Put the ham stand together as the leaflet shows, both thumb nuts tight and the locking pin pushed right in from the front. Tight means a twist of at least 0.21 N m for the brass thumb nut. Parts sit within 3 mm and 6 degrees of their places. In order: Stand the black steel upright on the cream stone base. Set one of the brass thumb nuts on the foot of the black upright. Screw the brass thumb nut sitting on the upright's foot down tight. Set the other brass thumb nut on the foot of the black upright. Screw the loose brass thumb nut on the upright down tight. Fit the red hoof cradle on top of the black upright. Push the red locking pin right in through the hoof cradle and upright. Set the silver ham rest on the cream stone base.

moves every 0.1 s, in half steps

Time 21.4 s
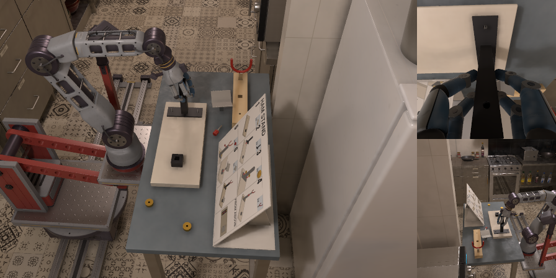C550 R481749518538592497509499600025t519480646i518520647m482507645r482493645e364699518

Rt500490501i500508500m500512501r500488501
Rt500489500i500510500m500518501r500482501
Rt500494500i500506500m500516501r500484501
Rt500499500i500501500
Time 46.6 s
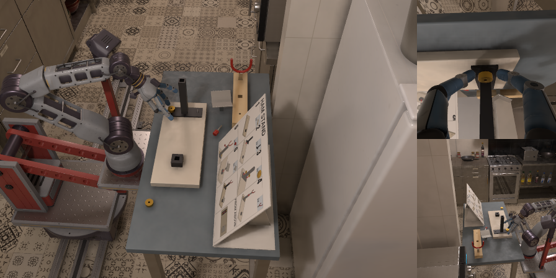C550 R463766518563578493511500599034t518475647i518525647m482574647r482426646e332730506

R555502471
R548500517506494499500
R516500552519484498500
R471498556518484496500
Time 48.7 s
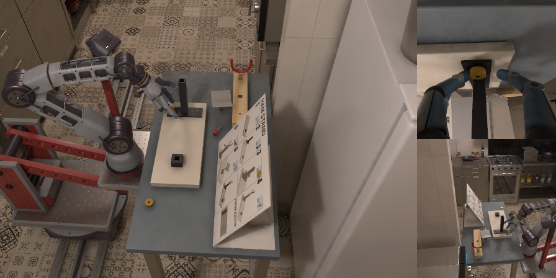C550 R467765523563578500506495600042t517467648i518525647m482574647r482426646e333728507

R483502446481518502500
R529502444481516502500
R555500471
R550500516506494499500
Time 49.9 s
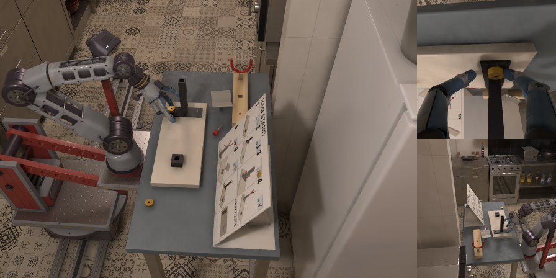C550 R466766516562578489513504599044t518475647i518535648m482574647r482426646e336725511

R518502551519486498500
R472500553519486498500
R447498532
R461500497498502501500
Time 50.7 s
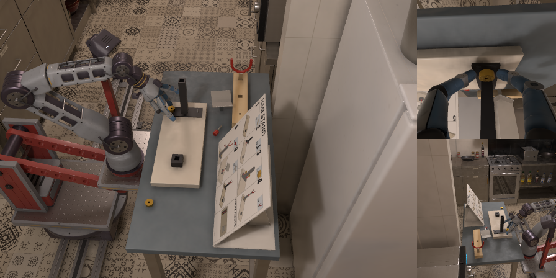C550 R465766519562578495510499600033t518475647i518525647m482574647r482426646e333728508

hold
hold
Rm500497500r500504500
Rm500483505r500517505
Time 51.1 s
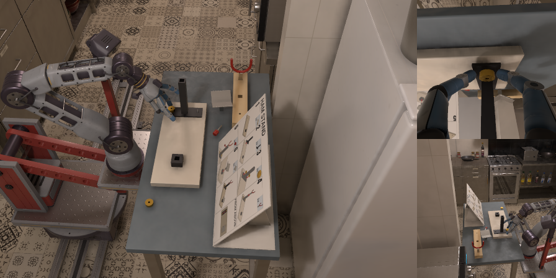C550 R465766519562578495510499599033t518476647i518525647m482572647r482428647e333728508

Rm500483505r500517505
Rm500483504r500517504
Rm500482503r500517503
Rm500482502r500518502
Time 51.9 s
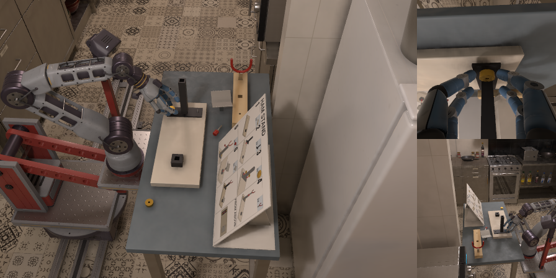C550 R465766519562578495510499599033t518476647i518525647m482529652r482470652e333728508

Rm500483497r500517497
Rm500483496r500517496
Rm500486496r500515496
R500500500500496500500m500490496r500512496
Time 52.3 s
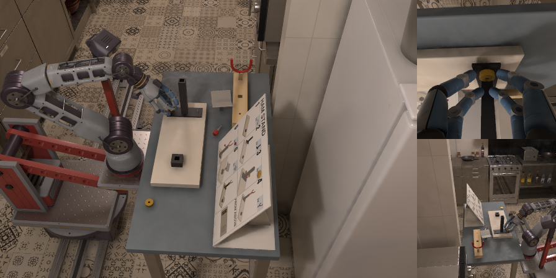C550 R465766519562578495510499600033t518476647i518525647m482510648r482489648e333728508

R498502501499488498500m500493496r500508496
R498502501499480498500m500495497
R497502499499472498500
R499500498499466498500
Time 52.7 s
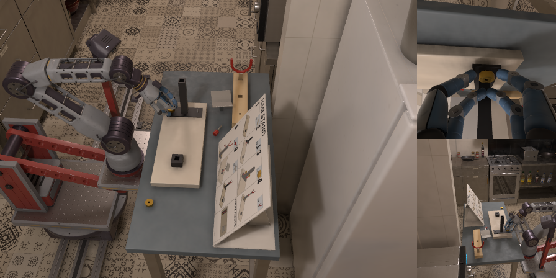C550 R464766520563577504495499600033t518476647i518525647m482507646r482493646e331729522

R501500497500464496500
R504500498500462496500
R505500502500462496500
R508500503502462495500
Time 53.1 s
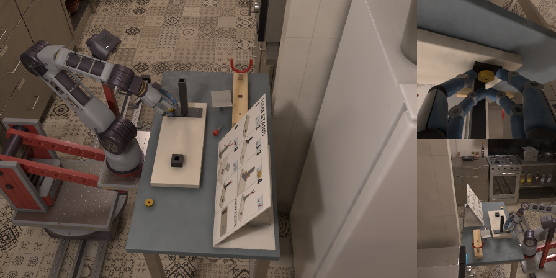C550 R465766520563575520470500595033t518476647i518525647m482507646r482493646e341726550

R508500503503468496500
R510500502501476497500
R505500502500486500500
R503500501500494500500
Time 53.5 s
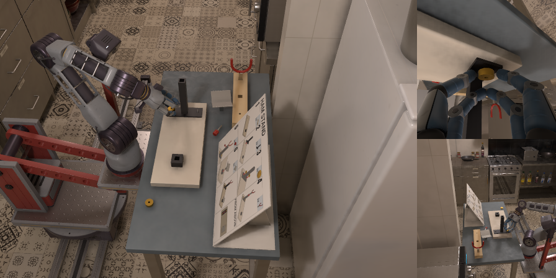C550 R466766521560574530457499590033t518476647i518525647m482507646r482493646e351722556

hold
hold
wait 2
R503498501
hold
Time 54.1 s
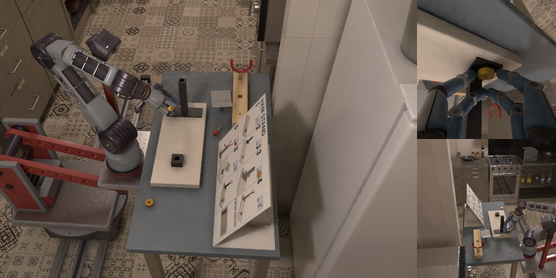C550 R467766521560574530456499590033t518476647i518525647m482507646r482493646e351721555

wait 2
Rt500504500i500496500m500498501r500501501
Rt500505500i500495500m500497501r500503501
Rt500505500i500495500
Rt500505500i500495500
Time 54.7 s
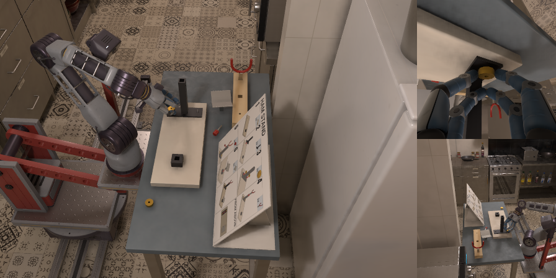C550 R467766521560574530456499590026t518479647i518521647m482507647r482493647e351721555

Rt500501500i500499500m500497499
Rt500512496i500483494m500482491r500517491
Rt500522490i500469485m500468480r500531480
Rt500529484i500460476m500460469r500539470
Ri500461477m500461470
Rt500529485i500460477m500461470r500539471
R497498499500506500500m500461471
R497498499500514500500t500528486
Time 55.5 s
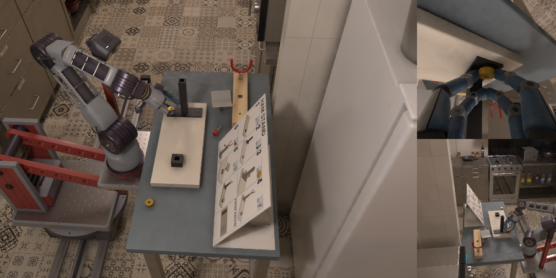C550 R467766521561574529458499591020t518483646i518519646m482504646r482495646e351722555

R500498500500522500500
R500498500500526500500
R499498498500526500500
R499498498500526500500
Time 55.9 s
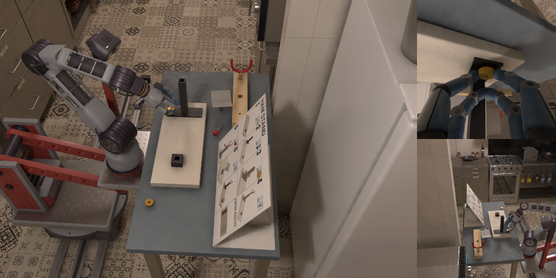C550 R467766520564574519472499596020t518482646i518519646m482504646r482495646e342725549

R499498498500526500500
R500498500499528498500
R499498498499528498500
R499498498500526500500
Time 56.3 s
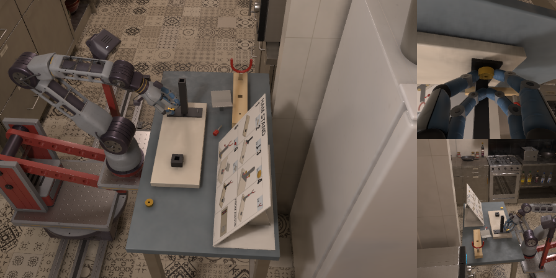C550 R467766520567574507490499599020t517482646i518518646m482504646r482495646e333728532

R499498498500526500500
R500498500500528500500
R499498498500528500500
R501498497500528500500t502530485i499462479
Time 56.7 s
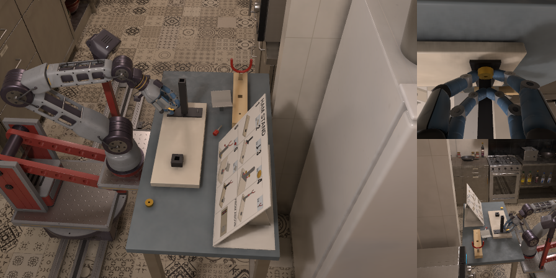C550 R467766520567574496507500600020t517481647i518518645m482504646r482495646e332729509

R501496497502522499500
R501496497502514499500
hold
hold
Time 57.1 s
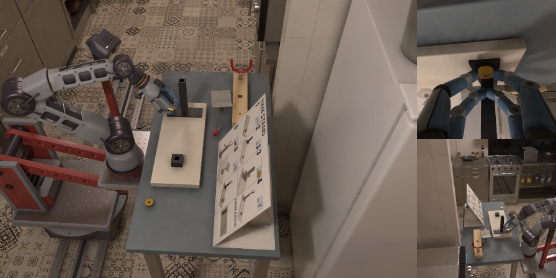C550 R467766519567574490516499599020t518481647i518518645m482504646r482495646e336728499

R499498498500502500500t500530484i499462479
hold
hold
Rt501523489i499470486m500469480r500531480
Rt500508497i500489497m500488495r500512495
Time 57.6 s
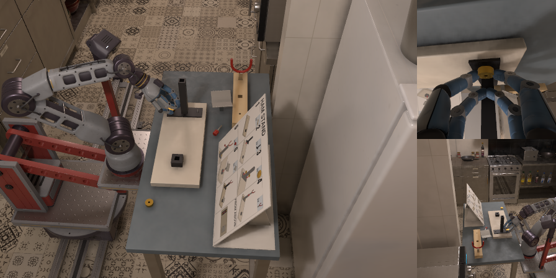C550 R467766519567574490516499599020t518482647i518518646m482504646r482495646e336728498

Rt500499500i500500501m500500501r500500501
Ri500500499m500501500r500499500
Rt500499500i500500499
Rt500499500m500500499r500500499
Rt500497500i500501500m500502499r500498499
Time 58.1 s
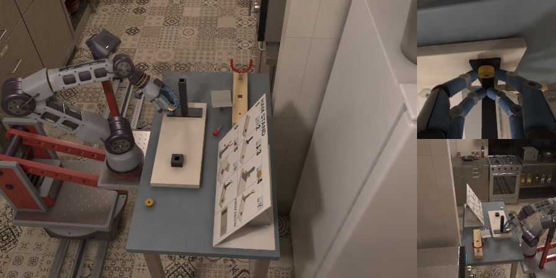C550 R467766519567574489517499599026t518479647i518521646m482507647r482492647e336728498

Rt500494500i500506500m500507500r500492500
Rt501491500i500511500m500514500r500486500
Ri500511500m500518500r500483500
Ri500506501r500487500
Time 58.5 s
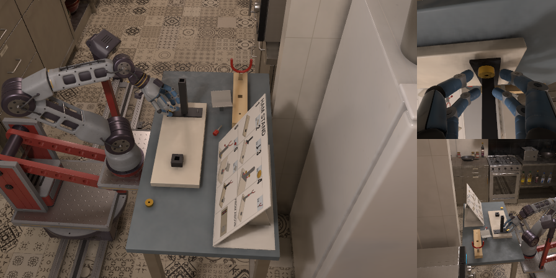C550 R467766519566574489517499599045t519470647i518531646m482521647r482479647e336728498

Rt500500499i500501501m500510500r500492500
Rt500502500i500498500
R496496502t500503500i500497500m500502500
R489488501i500497500
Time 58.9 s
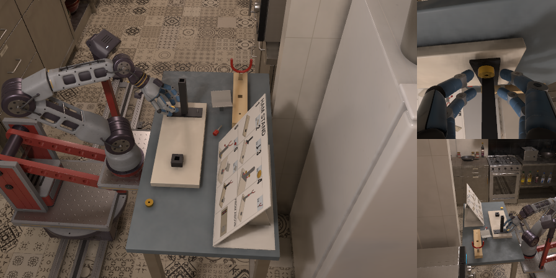C550 R467765519566574489517499599043t519472647i518530647m482527647r482473647e336728498

R482476495500504500500i500497500
R474468483501512502500
R472466456504530503500
R473468424504546503500
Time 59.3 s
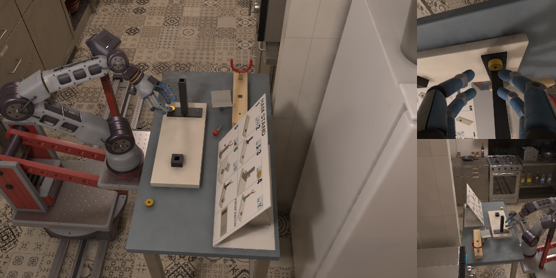C550 R462759513564575482530498595039t519473647i518528647m482527647r482473647e334730495

R482482398502560504500i500499500
R488496382497566504500
R494508372495570504500
R495508369497568504500
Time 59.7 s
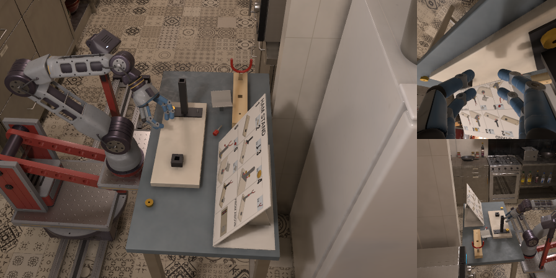C550 R459758493551576459563499577038t519473647i518527647m482527647r482473647e334726522

R492506368497568504500
R487504366497566504500
R484504368496564502500
R484504368496564502500
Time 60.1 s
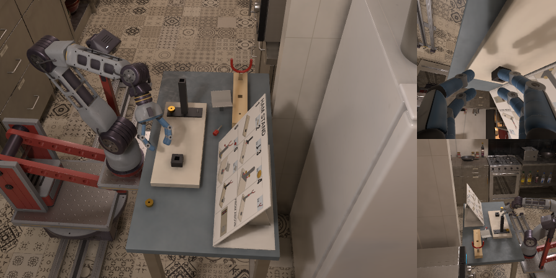C550 R456759466526577442591501542038t519473647i518527647m482527647r482473647e354715542

R484508368496562502500
R484510366498560501500
R484516366498558501500
R486520369498556501500
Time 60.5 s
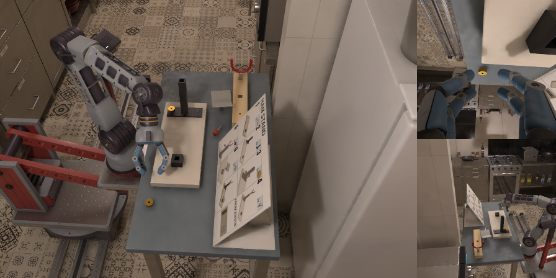C550 R452760440500577436600502502038t519473647i518527647m482527647r482473647e379705540

R490528383498550501500
R492532400499540498500
R495532434497524499500
R496524464497510499500
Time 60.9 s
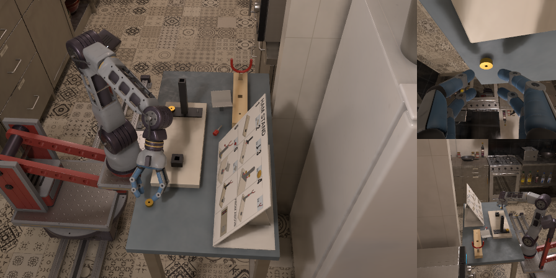C550 R449767420482577438597502474038t519473647i518527647m482527647r482473647e397701527

R498512487
hold
R502502499500500500500
hold
hold
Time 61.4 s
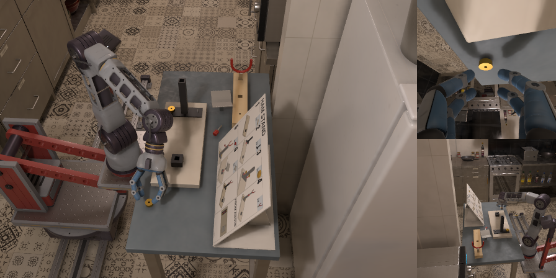C550 R449768419482577438596501473038t519473647i518527647m482527647r482473647e398700526

R499506498500502500500
R498516496
R497526493500502500500
R495532489500502500500
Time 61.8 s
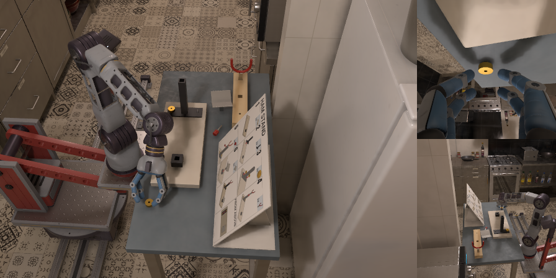C550 R449771418481577438596501472038t519473647i518527647m482527647r482473647e399700525

R495528489
R497518493
R498506496
hold
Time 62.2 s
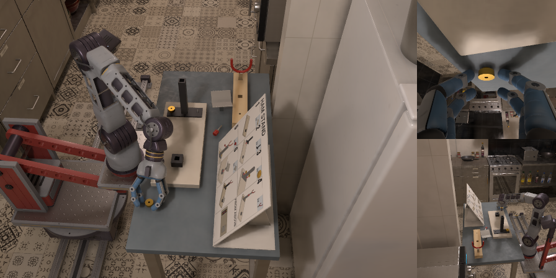C550 R448775416481577439596501472038t519473647i518527647m482527647r482473647e401700523

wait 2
Rt500504500i500496500m500496500r500504500
Rt500506500i500494500m500494500r500505500
Rr500505500
Rt500506500i500494500m500494500r500505500
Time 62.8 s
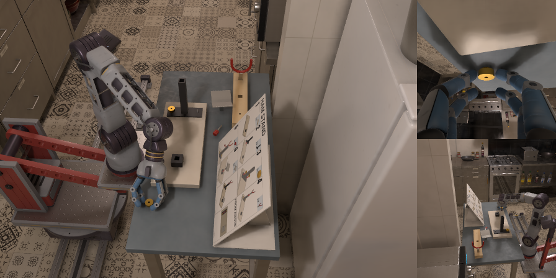C550 R448775416481577439596501472028t519478647i518522647m482523647r482477647e401700523

Rt500506500i500494500m500494500r500505500
Rt500503500i500494500m500494500r500505500
Rt500500499i500499500m500494500r500506500
R500502500m500494500r500505500
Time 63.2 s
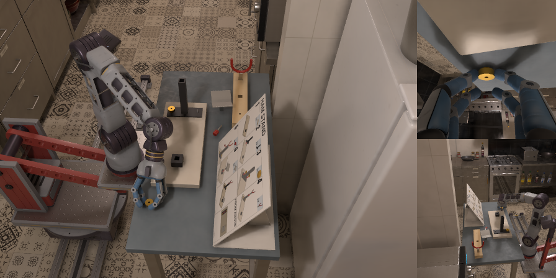C550 R448774417481577439596501472024t519480647i518520648m482516647r482483647e401700523

Rm500494500r500506500
Ri500499499m500494500r500506500
Rm500494500r500506500
Rm500494499r500506499
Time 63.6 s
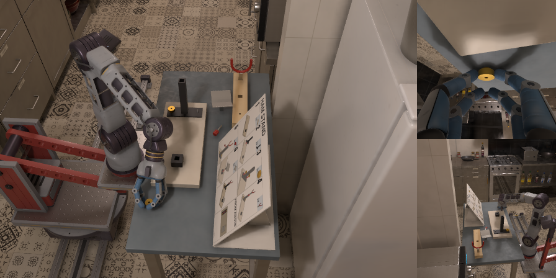C550 R448775416481577439596501472025t519479647i518521647m482510647r482489647e401700523

R500500500m500494499r500506499
Rt500505499i500491498m500493497r500507497
Rt500514495i500479492m500482490r500518491
Rt500521491i500469485m500473482r500527483
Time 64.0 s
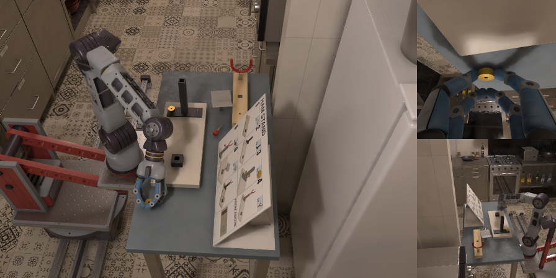C550 R448775417481577439596501472022t519481646i518519647m482505646r482494646e401700523

R500496500t500521490i500469484m500472482r500527482
R500492500t500522490i500469484m500472482r500528482
R500482500t500523490i500468484m500471482r500528482
R500474500m500471481r500529482
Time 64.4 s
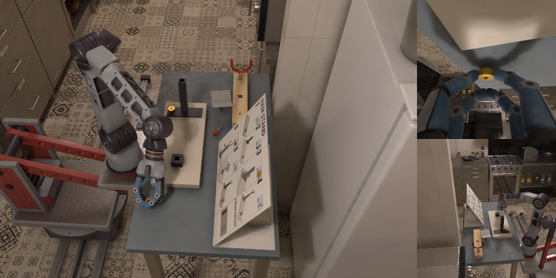C550 R448773416481577439596502472021t519481646i518518646m482504645r482495645e400700524

R500472500t500523489i500467483m500470480r500530481
R500478500t500524489i500466483m500469480
R500484500i500465482m500469479r500531480
Rt500525488i500465481m500468478r500531479
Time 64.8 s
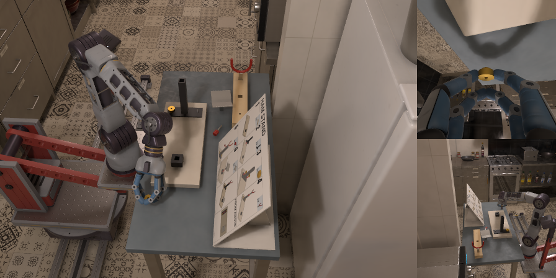C550 R448768416481577439596501472020t519482646i518518646m482504645r482495645e400700524

Ri500464481r500532479
Rt500526487i500463480m500467477r500533478
Ri500463479r500533477
Rt500527486i500462478m500466475r500534476
R502490499i500461478m500465475r500535476e503490501
R502474499t500528486i500460477m500464474r500535475e505474502
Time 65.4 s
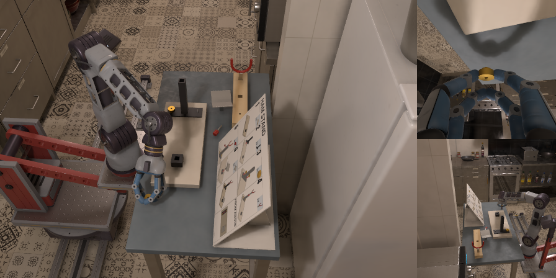C550 R448768416481577439596502472020t519482646i518518646m482504645r482495645e400700524

R502456499e507460505
R500446500e506456508
R500446500e504456509
R500452500e505456506
